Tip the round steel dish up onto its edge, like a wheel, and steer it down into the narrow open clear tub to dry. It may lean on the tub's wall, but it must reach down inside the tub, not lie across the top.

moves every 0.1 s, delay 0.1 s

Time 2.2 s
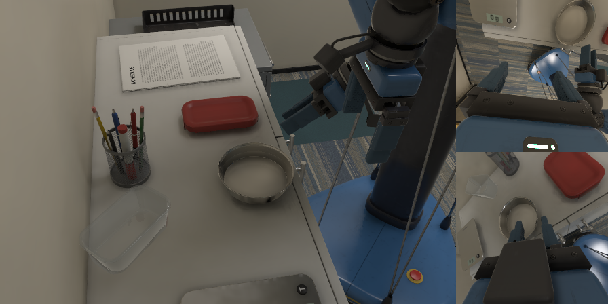C543 R526650425425566493515527595038e564585505 L546610374496600501487498599094e616577407

hold
R500500500500500500500
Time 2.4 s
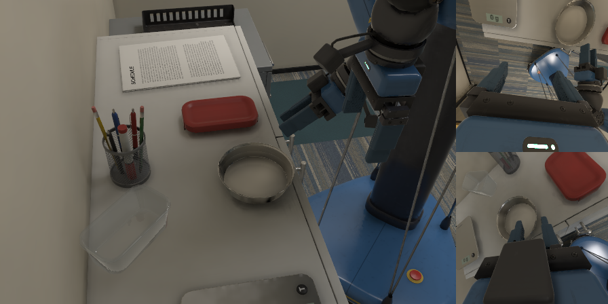C543 R526650425426566493515526595038e564585505 L546610374496600501487498599094e616577407

hold
R499501500
R492504500
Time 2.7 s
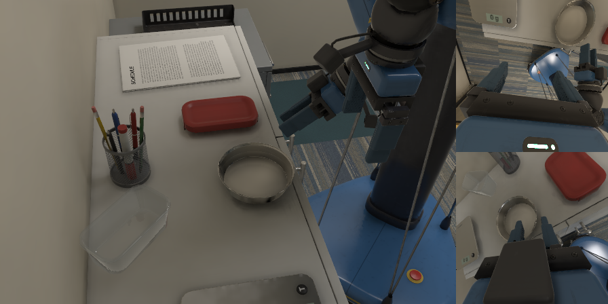C543 R526650425426566493514526595038e564585505 L546610374496600501487498599094e616577407

R485508501
R481512502
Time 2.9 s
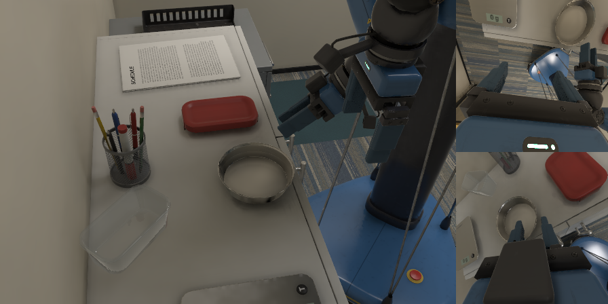C543 R522652425426566493515526595038e565585504 L546610374496600501487498599094e616577407

R480514502
R481516501
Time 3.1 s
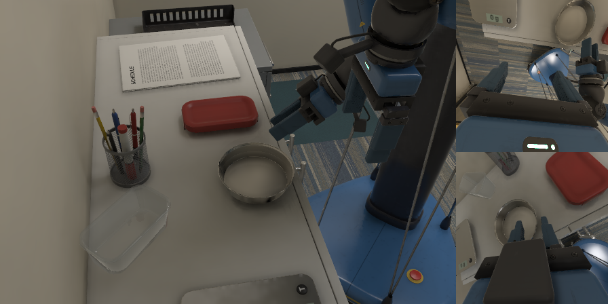C543 R518655426426566493515526595038e566586503 L546610374496600501487498599094e616577407

R483518501
R487517500
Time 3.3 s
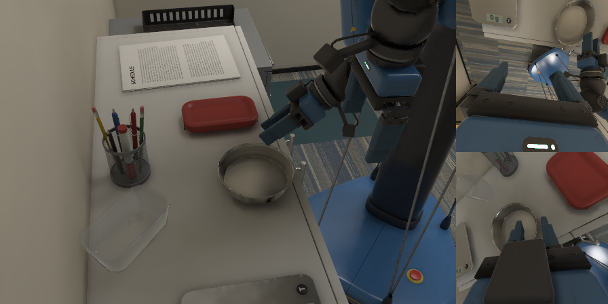C543 R515659426426566493515526595038e567586501 L546610374496600501487498599094e616577407

R492516498500500500488
R495513498
